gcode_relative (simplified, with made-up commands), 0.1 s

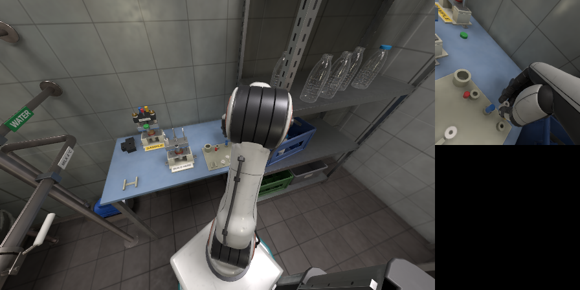R 474 -388 881, 0 -1 -100, 100 -8 0, 5, tips 21 53 177, 34 79 179, 9 81 178, -14 59 81, -31 59 73. Base. Camera 3 102 1461, 54 -46 -70, -65 -76 0

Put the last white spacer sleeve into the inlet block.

G91 G1 X3.1 Y13.1 Z17.0 A0.1 B0.1 C-0.2 S0.0
M100 (thumb) 0.1 1.1 -0.5
M100 (ring) 0.2 1.0 -0.4
